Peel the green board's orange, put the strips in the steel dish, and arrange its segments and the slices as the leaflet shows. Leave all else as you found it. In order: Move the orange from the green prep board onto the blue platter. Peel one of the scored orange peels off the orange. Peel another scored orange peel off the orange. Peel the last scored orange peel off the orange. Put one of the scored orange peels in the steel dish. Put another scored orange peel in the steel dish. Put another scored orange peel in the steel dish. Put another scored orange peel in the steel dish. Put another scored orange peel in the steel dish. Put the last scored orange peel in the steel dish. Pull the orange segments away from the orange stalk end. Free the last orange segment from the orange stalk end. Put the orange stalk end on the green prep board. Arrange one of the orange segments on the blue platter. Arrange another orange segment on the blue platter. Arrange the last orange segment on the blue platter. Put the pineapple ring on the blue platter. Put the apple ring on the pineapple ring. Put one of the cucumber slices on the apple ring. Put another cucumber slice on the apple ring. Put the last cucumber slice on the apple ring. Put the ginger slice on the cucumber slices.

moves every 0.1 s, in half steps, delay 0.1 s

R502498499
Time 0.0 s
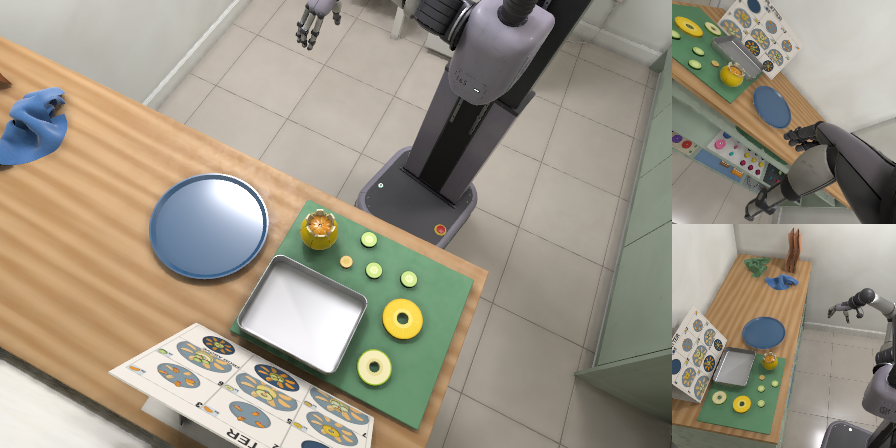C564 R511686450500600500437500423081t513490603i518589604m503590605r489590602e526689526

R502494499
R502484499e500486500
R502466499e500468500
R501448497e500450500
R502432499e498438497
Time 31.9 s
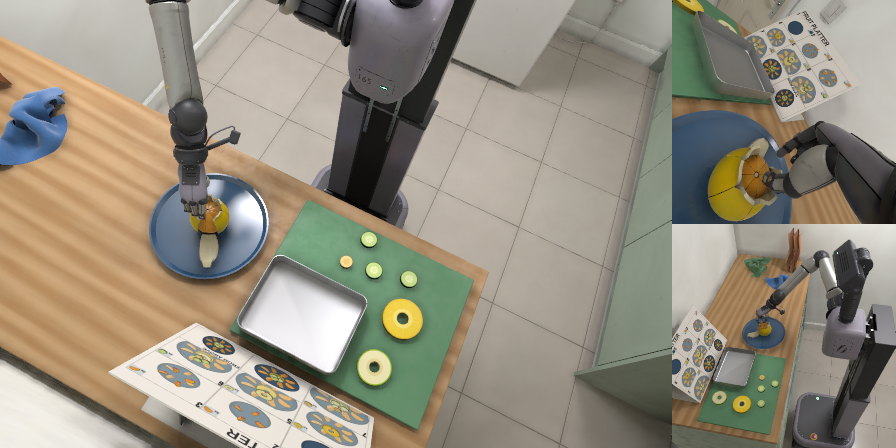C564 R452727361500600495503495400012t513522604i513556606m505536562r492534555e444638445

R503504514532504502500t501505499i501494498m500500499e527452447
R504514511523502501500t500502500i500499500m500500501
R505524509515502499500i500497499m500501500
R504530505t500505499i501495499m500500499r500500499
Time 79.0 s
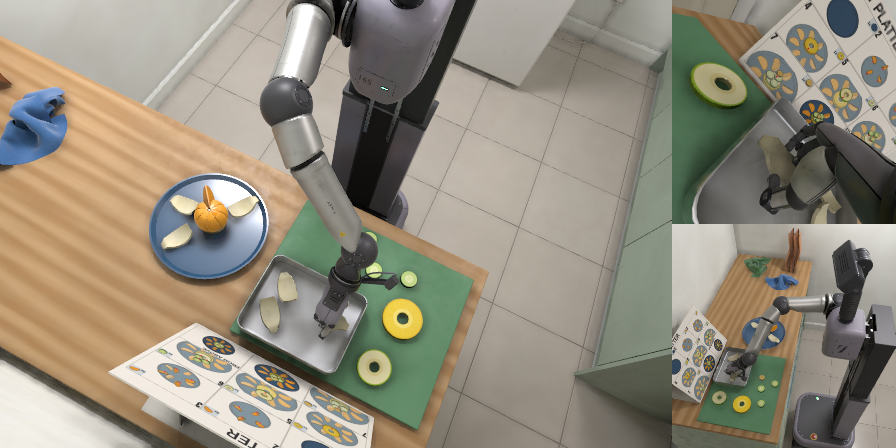C564 R522746307500600500450500413022t513515591i514563592m505536557r492535551e495660379

R501532502
hold
hold
hold
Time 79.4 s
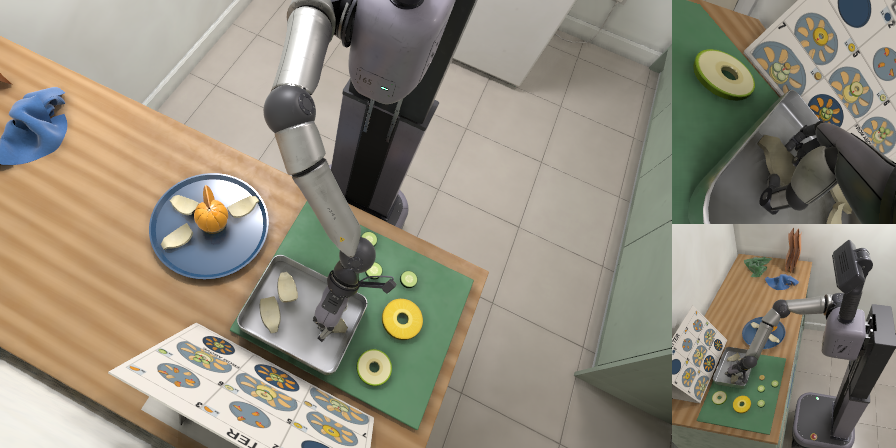C564 R521751307500600500450500413022t513515591i514563592m505536557r492535551e496664379

hold
hold
Rt500502499i500498499
Rt499500500i500499500
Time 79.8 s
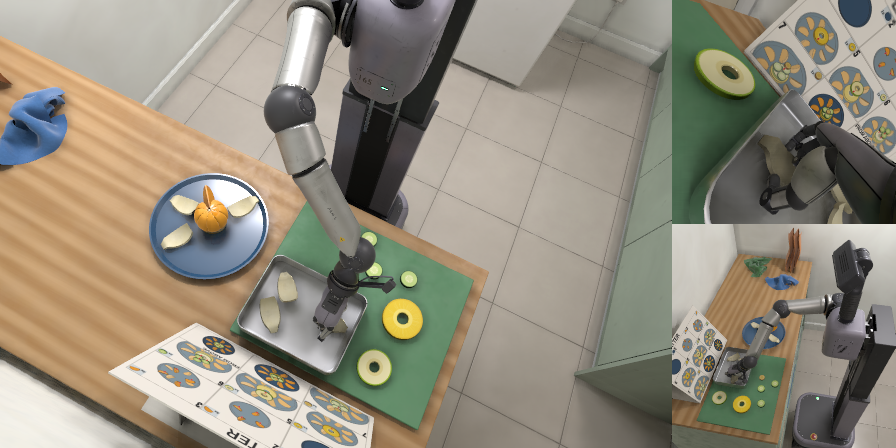C564 R521751307500600500450500413022t513515591i514563592m505536557r492535551e496665379

Rt500498500i500501500
Rt499497500i500503500
Rt500496500i500504500
Rt499495501i499506500m500500501r500500501
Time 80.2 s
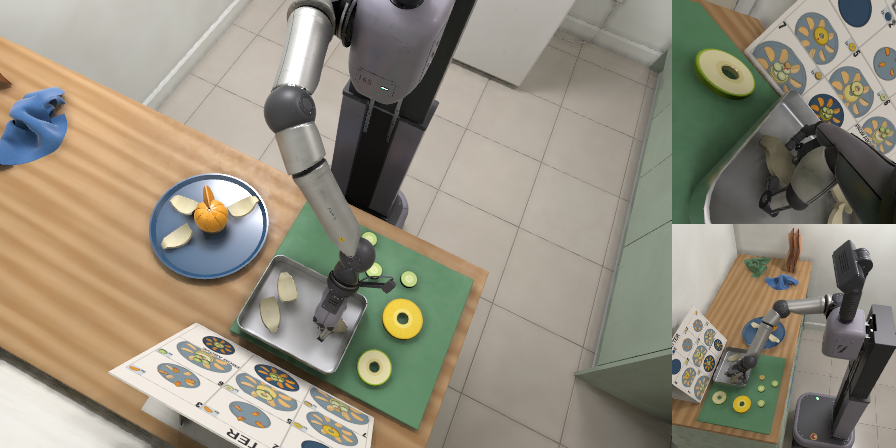C564 R521751307500600500450500413026t512513591i513565592m505536557r492535551e496665379

Rt500497500i499504500m500500503r500499503
Rm500500504r500499504
R503486501
R503466501m500500502e488484502
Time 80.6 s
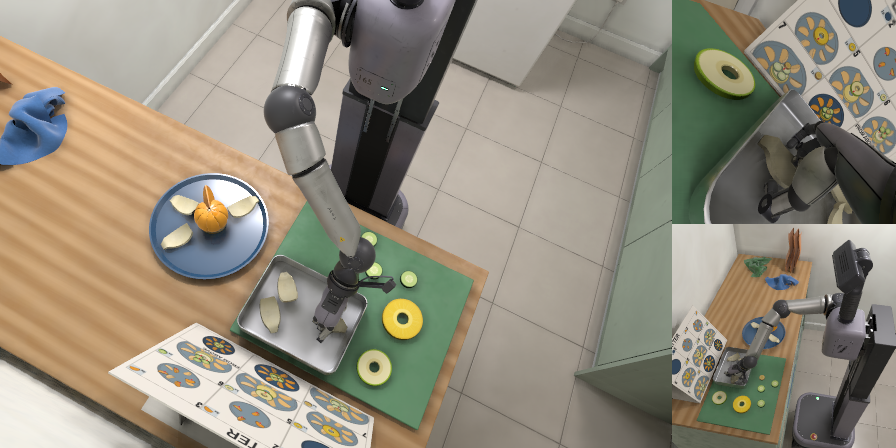C564 R521751307500600500450500413031t512509591i513570592m505536561r492534554e496665379

R501440502r500500501
R501422502
R499410503
R497404503
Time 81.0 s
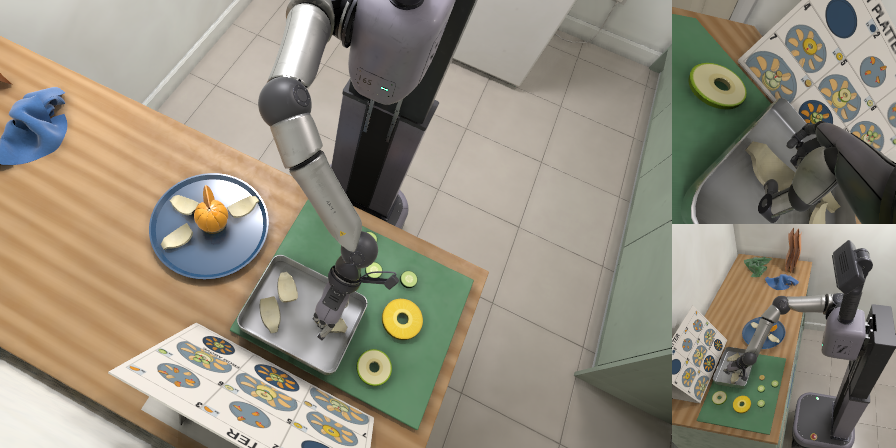C564 R521743307500600500450500413031t512509591i513570592m505536562r492534555e494660379

R480406517
R454416539e439428533
R422436564500498500500e413430548
R396462585e394438562
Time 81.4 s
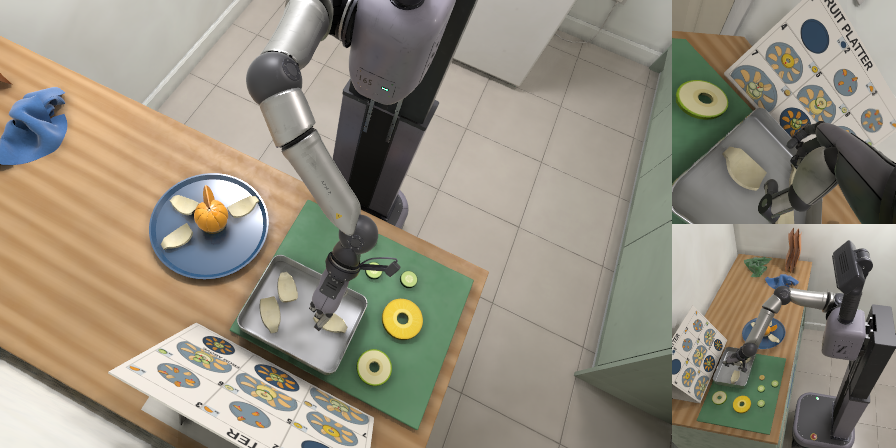C564 R518729310500600500450500413031t512509591i513570592m505536562r492534555e489650382

R378480597e388448575
R371492606502498499500e387458586
R369496607e389466598
R370498609503498501500
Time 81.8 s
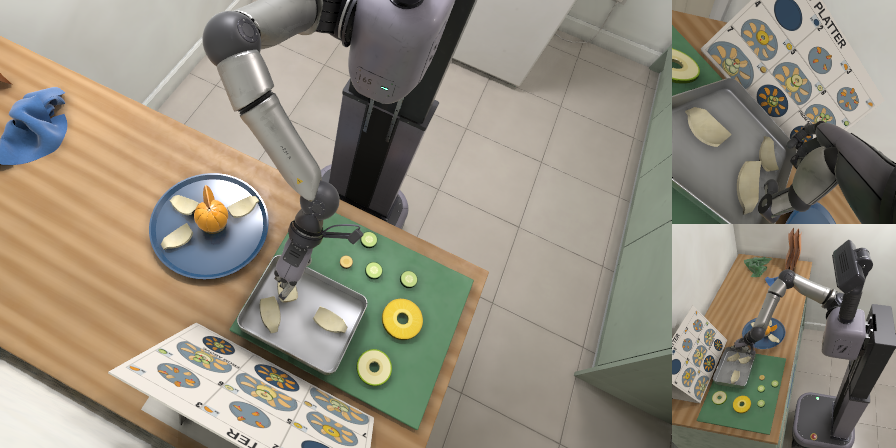C564 R499726324500600499451499413031t512509591i513570592m505536562r492534555e473641392

R370500609
R371500608
R371500606500498500500
R371500606
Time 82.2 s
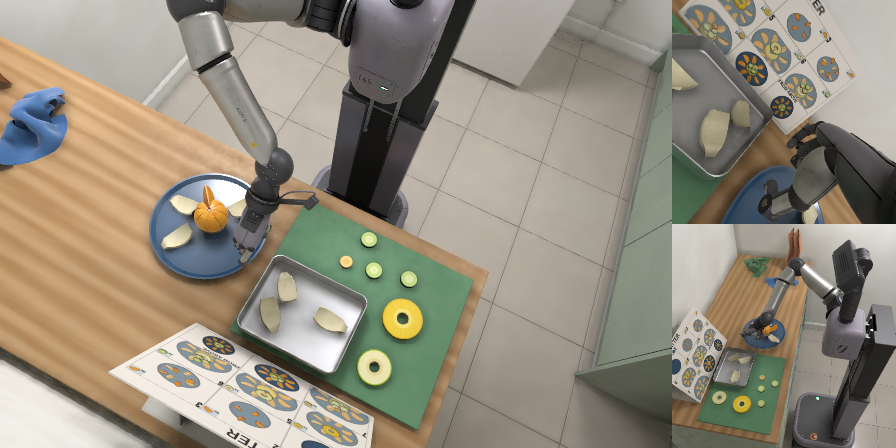C564 R478726340499600500452499412031t512509591i513570592m505536562r492534555e457637409

R371500606
R369500607502498499500
R371502606
R375504605
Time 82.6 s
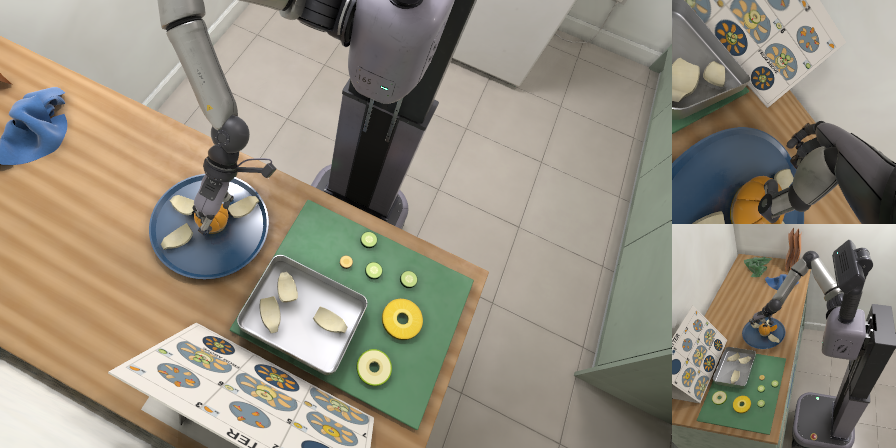C564 R457726356500600500453499412031t512509591i513570592m505536562r492534555e446637431

R388518594
R404540580500498500500
R429562559
R454576539
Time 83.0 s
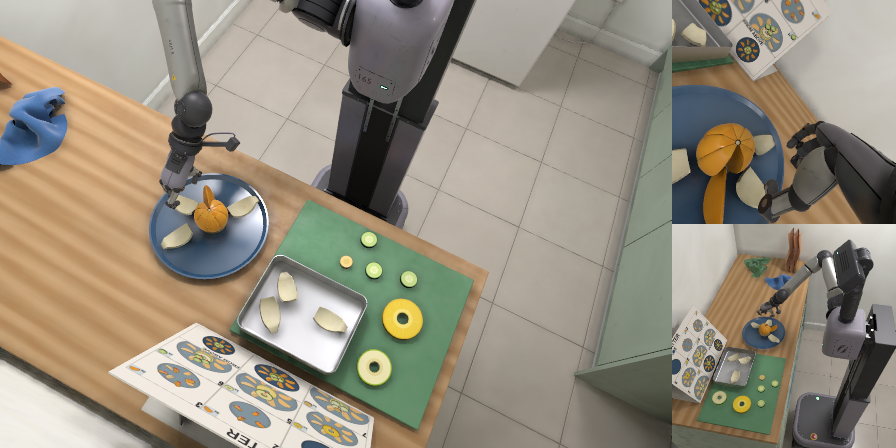C564 R440729371500600500454500411031t512509591i513570592m505536562r492534555e442642452

R474580523
R489576510
R496560506
R501538502
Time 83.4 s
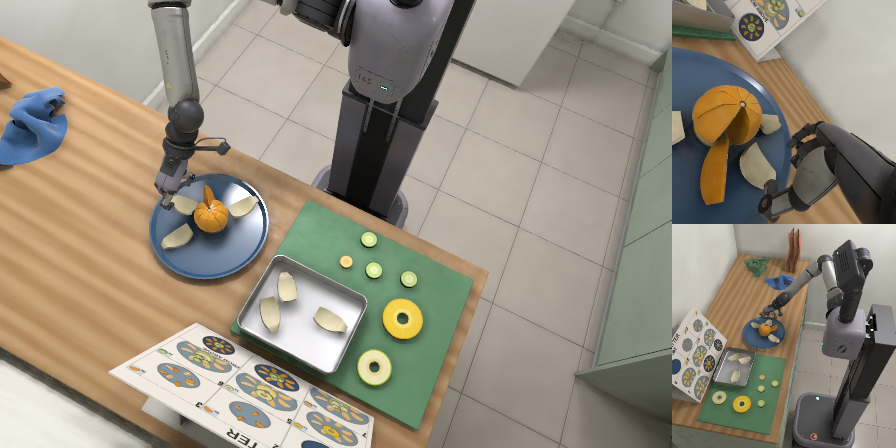C564 R435741374500600500454500411031t512509591i513570592m505536562r492534555e440650454

hold
hold
hold
hold
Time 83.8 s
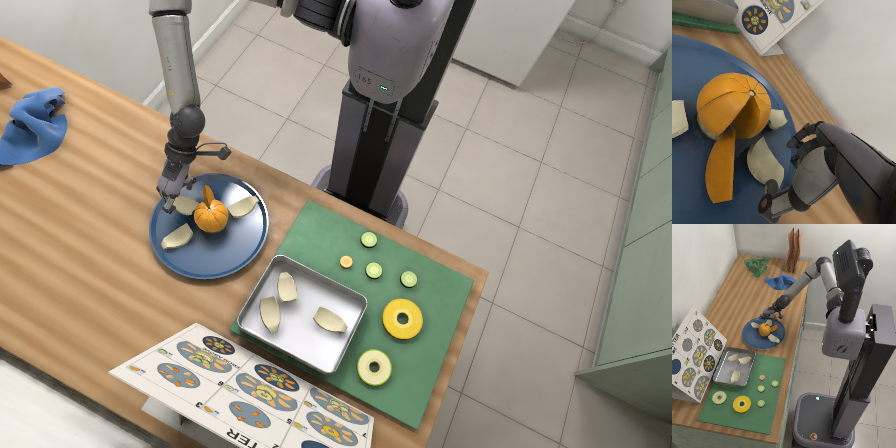C564 R435744374500600500454500411031t512509591i513570592m505536562r492534555e440653453

hold
hold
hold
hold
R501498497
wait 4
R502514499
R502526499
